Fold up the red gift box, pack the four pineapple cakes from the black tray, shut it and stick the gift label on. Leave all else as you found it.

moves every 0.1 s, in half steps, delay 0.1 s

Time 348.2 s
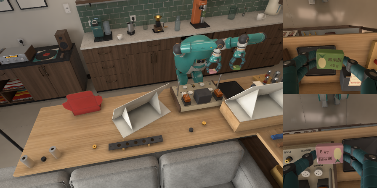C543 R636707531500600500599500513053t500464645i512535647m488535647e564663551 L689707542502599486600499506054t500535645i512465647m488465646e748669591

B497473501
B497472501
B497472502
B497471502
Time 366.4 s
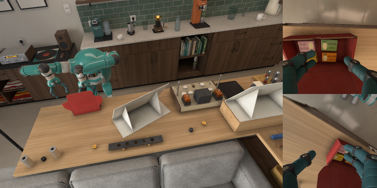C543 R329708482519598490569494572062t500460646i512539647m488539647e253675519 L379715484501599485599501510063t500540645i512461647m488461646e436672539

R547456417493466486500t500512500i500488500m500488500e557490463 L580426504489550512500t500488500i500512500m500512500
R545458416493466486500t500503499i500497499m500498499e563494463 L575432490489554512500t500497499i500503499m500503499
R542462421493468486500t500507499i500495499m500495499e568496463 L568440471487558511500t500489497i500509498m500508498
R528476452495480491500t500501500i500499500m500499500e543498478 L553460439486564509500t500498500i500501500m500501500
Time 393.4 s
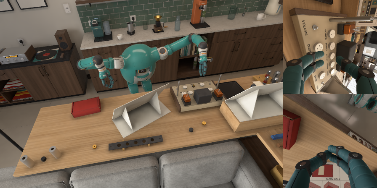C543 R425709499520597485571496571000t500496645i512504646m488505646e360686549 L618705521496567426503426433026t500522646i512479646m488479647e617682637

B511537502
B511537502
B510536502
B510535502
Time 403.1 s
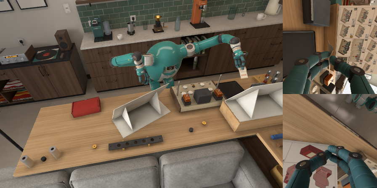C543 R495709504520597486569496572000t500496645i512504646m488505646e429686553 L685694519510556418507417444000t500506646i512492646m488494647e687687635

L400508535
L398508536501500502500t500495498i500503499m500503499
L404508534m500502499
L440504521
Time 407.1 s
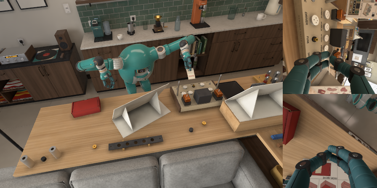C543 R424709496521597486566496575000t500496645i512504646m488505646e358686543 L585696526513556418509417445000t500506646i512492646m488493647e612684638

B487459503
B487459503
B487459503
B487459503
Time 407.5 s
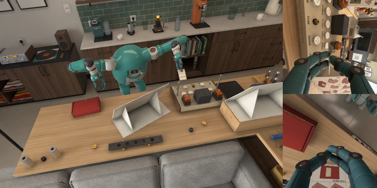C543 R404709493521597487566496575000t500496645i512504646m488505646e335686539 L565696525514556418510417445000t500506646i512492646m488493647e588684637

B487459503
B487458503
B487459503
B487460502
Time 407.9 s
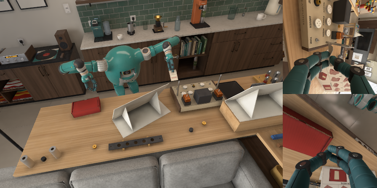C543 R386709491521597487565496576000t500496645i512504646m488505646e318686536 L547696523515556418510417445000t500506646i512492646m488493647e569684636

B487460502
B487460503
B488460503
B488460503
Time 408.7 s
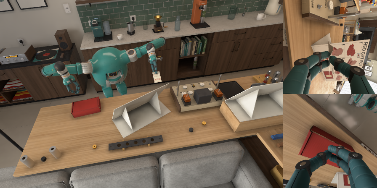C543 R353709486521597487564496577000t500496645i512504646m488505646e284686529 L514696521516556419511417445000t500506646i512492646m488493647e534684634

B489465502
B489465502
B489467502
B490468502
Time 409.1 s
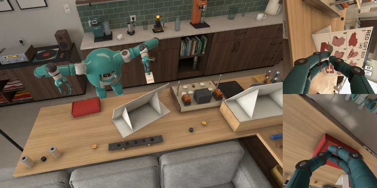C543 R339709483521597487563496577000t500496645i512504646m488505646e269686527 L499696519517556419511417445000t500506646i512492646m488493647e518684632

B491470502
B491471502
B491472502
B491473502
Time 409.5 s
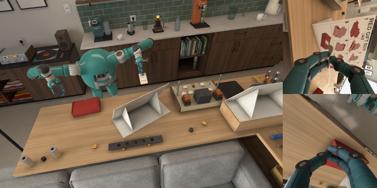C543 R326709481521597487563496578000t500496645i512504646m488505646e256686524 L486696518517556419512417445000t500506646i512492646m488493647e505684631

B492476502
B493477502
B493478502
B493480501
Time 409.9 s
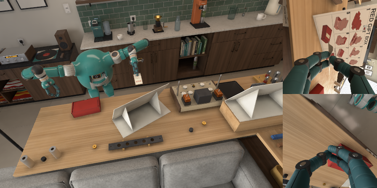C543 R317709479522597488562496578000t500496645i512504646m488505646e246686522 L476696517518556419512417446000t500506646i512492646m488493647e494684630

B494482501
B495483501
B496485501
B496487501
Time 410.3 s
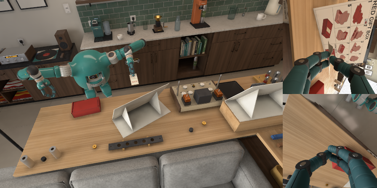C543 R309709478522597488562496578000t500496645i512504646m488505646e239686520 L469696516518556419512417446000t500506646i512492646m488493647e487684630

B496489501
B497491501
B497493500
B498494500
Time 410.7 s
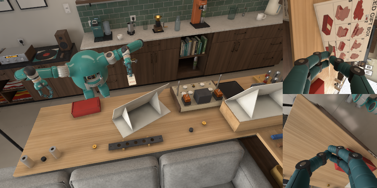C543 R305709477522597488562496578000t500496645i512504646m488505646e235686519 L465696516518556419512417446000t500506646i512492646m488493647e482684629

B499496500
hold
hold
hold
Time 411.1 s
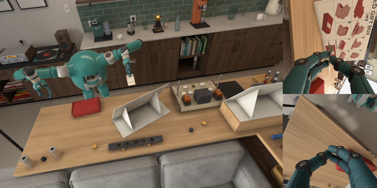C543 R304709477522597488562496578000t500496645i512504646m488505646e234686519 L464696516518556419512417446000t500506646i512492646m488493647e481684629

hold
hold
R533500480502478499500 L480506454
R569502461506458498500 L459510408
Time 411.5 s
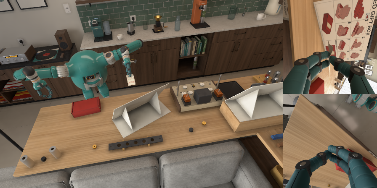C543 R307709476523597489557496582000t500496645i512504646m488505646e235685517 L462696513518556419512417446000t500506646i512492646m488493647e483686624

R584506449508450497500 L447516387500498500500
R584504451505448496500 L439514394e495530347
R580500457505448496500 L420508418497498499500
R581500459506450498500 L403508437i500504499m500504499
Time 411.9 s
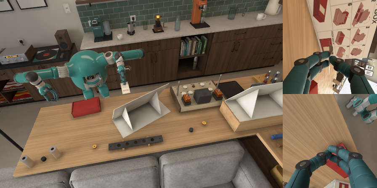C543 R325710466526597505522490597000t500496645i512504646m488505646e250680501 L449699491519556419513417446000t500506646i512492646m488493647e484694590

R581502454504450499500 L393512451497500499500m500503499
R583502453504448499500 L389512461497500499500t500496498i500503499
R582502456506448500500e608492447 L385512475497498499500e444494403
R577502460504452501500e610492457 L382512485e436488408
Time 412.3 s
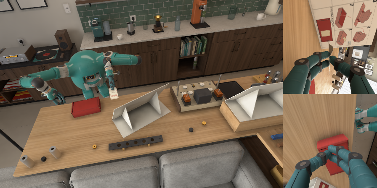C543 R341710458522596517488485598000t500496645i512504646m488505646e266679490 L428701482520555419513416447000t500506646i512492646m488493647e477696572

R548500474502472499500 L381510493e429488413
L381510500e423490419
L378510503498500501500e414486424
R498500501498500501500 L381512504e410464438
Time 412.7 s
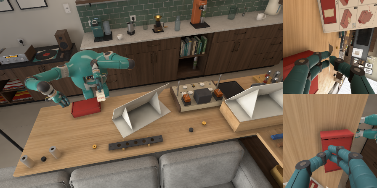C543 R349710454519595523471482594000t500496645i512504646m488505646e281678484 L403703481520554418513416447000t500506646i512492646m488493647e461693552

L382510495e404440451
L385510481499498498500e397450454
L389514467e393478455
L395512461498500501500e397494462
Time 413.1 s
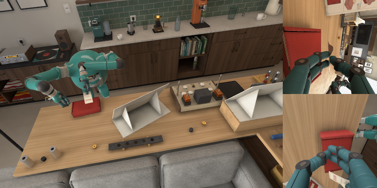C543 R349710454518596523471483594000t500496645i512504646m488505646e281678484 L374706477522553418513415448000t500506646i512492646m488493647e435683538

L437506473t500495498
L478500491i500504499
Li500503499
hold
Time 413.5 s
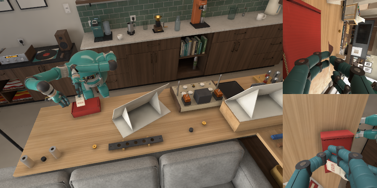C543 R349710454518596523471483594000t500496645i512504646m488505646e281678484 L366707474522553418514415449000t500506646i512492646m488493647e427683535

hold
hold
hold
R499500498
hold
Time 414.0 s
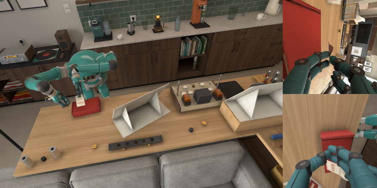C543 R349710454518596523471483594000t500496645i512504646m488505646e281678484 L366707474521553418514415449000t500506646i512492646m488493647e427683535

hold
hold
R521510512504498501500 L499518503500498500500
R544522523511496502500 L497536503
R554528527514496504500 L497544503
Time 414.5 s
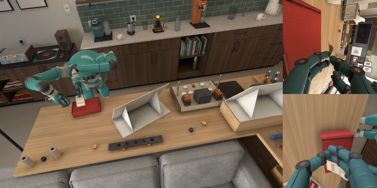C543 R350711455518595524471482594000t500496645i512504646m488505646e282678484 L366708474522553418514415449000t500506646i512492646m488493647e427684535

R554526527514496504500 L499540504500498500500e497502499
R552526528511494502500 L498536507e492490501
R549526525511496502500 L496530508e494494500
R538528518510498503500 L496528508e495506498
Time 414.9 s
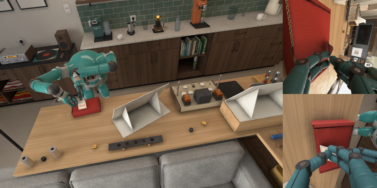C543 R362717461514593534468472590000t500496645i512504646m488505646e292681481 L366717475523553418514415449000t500506646i512492646m488493647e426685534

R526532512507498502500 L498526507e499514496
R511532507 L499516504
R503528501
R500524500
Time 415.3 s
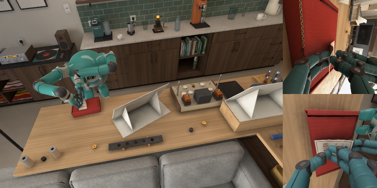C543 R367724464512591539467467588000t500496645i512504646m488505646e296684479 L365722476523553418514415449000t500506646i512492646m488493647e426687534

R500518500
R500516500
R500516500t500510495i500491496m500493497
Rt500513494i500489495m500491496
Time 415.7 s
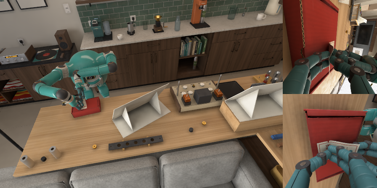C543 R368727464513591539467467588000t500496644i512504646m488505646e296686479 L365722476523553418514415449000t500506646i512492646m488493647e426687534

R499514498t500508497i500492498m500495498
Rt500503499i500495499m500498499 Li500504498
Rt500503499
Lm500504498
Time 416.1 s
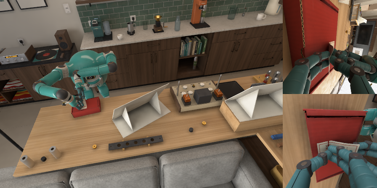C543 R368727464513591539467467588000t500498644i512504646m488505646e296686479 L365722476523553418514415449000t500506646i512493646m488493647e426687534

hold
Lt500498499i500501499m500502499
R499512498 L500498500t500501500i500499500m500499500
Lt500502500i500498500m500498500
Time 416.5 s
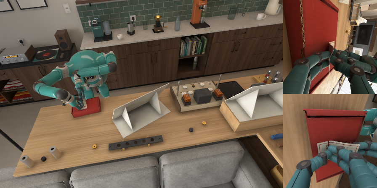C543 R368727464513591539467467588000t500498645i512504646m488505646e296686479 L365722476523553418514415449000t500507646i512493646m488493647e426687534

Lt500503500i500497500m500497500
Lt500504500i500496500m500496500
Lt500508500i500493500m500493500
Lm500493499
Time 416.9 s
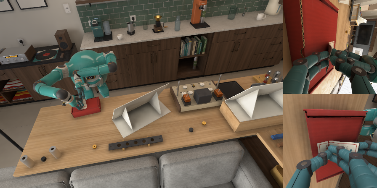C543 R368727464513591539467467588000t500497645i512504646m488505646e296686479 L365722476523553418514415449005t500510646i512488646m488489647e426687534

Lm500494499
hold
Li500499500
Lm500500499
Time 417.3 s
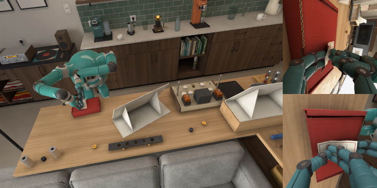C543 R368727464513591539467467588000t500497645i512504646m488505646e296686479 L365722476523553418514415449016t500516646i512483646m488483647e426687534

L499498503
Lm500502500
L499498503
Li500502501m500503500
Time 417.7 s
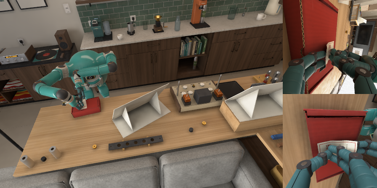C543 R368727464513591539467467588000t500497645i512504646m488505646e296686479 L365722476523553418514415449017t500516646i512483646m488482647e426687534

Li500502500m500503499
Li500502500m500503499
L498500505
L496500512
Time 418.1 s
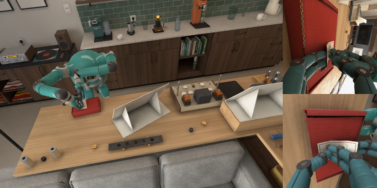C543 R368727464513591539467467588000t500497645i512504646m488505646e296686479 L365722477523553418514415449015t500516646i512484647m488484647e426687534

L493500517m500502499
L491498522e492484503
Rm500497499e498498501 L493498524e489470506
L495498523m500499501e492470507
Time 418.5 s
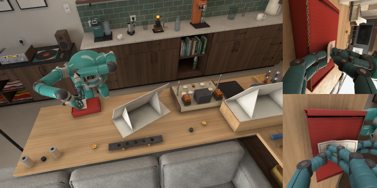C543 R368727465513591539467467588000t500498645i512505646m488505646e296686479 L364721480523553418514415449014t500516646i512485647m488486646e425686534

L500496530503500503500e505474509
L508490535505500509500e516466516
L527486533510502516500e547470524
L546486528514504522500
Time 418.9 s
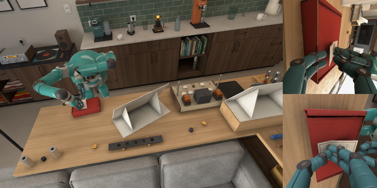C543 R368727465513591539467467588000t500498645i512505646m488505646e296685479 L364720488520555419518417448015t500516646i512485647m488485647e429677538

L560488525519504529500
L562486525520504531500
L561486523519502529500
L559486522517502530500e591532553
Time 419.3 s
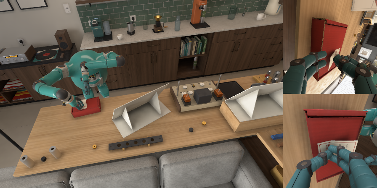C543 R368727465513591539467467588000t500498645i512505646m488505646e296685479 L375717493506566425531428438015t500516646i512485647m488485647e445680544

L544490516512502523500e563528541
Rt500502499i500496499m500499499 L522496507e531514521
Rt500504498i500494498m500497499 L504500499e506502504
Le499502498
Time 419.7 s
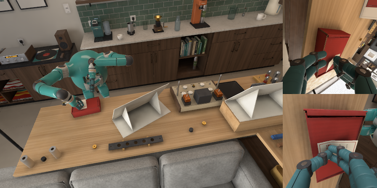C543 R368727465512591539467467588000t500498645i512505646m488505646e296685479 L384715497494572431540439432015t500516646i512485647m488485647e459685553

hold
hold
hold
hold
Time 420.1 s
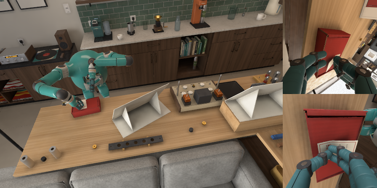C543 R368727465513591539467467588000t500498645i512505646m488505646e296685479 L384715497495572431540438432015t500516646i512485647m488485647e459685553

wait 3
Rt500501499i500496499m500499499
hold
hold
R499498498t500499500i500499500m500501500
R499484498498500501500t500493501i500505501m500505501
R504482501488502502500t500488501i500509500m500508501
R508490506475504507500i500510500m500508501
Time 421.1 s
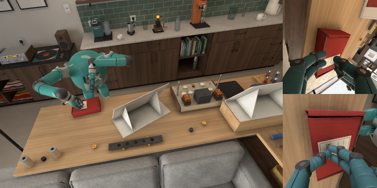C543 R368725464512592538467468589000t500493645i512506647m488508646e296684479 L384715497495573431540439432015t500516646i512485647m488485647e459685552

R511498507465504510500
R510500505465504510500i500503500
R510500505465506510500
R510500505467506509500
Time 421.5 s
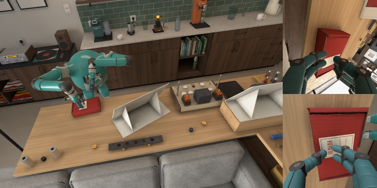C543 R370725465507599514472488595012t500485646i512514646m488514647e295680481 L384715497495573431540439432015t500516646i512485647m488485647e459685552

R508502504479502505500e503480508
R503508501492500503500
R500512500
R500518500
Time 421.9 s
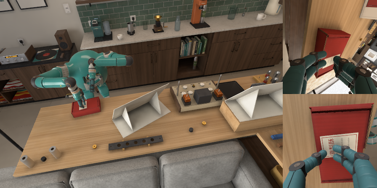C543 R371726465503600501473500596012t500485646i512514646m488514647e296676482 L384715497495573431540439432015t500516646i512485647m488485647e459685552

R500514500
hold
R500500500
R499490503
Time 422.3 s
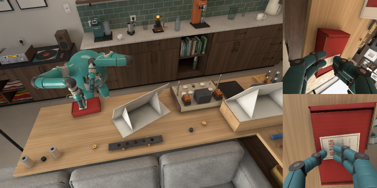C543 R371727465503600500473500596012t500485645i512514646m488514647e296677482 L384715497495573431540439432015t500516646i512485647m488485647e459685552

R493490524t500499500
R488496545
R492510537
R496516514
